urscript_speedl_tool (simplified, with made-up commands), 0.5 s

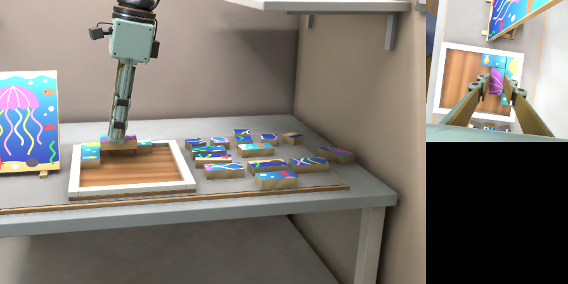R -206 336 1109, -17 98 -4, -21 0 98, 38. Base. Camera 1164, 1 31 95, 100 -2 0

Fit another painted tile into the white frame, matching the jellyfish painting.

speedl(in_tool([-0.003, 0.002, 0.024, 0.00, 0.00, 0.00]), a=5)
rq_move(213)
set_base([0.000, 0.000, 0.000])
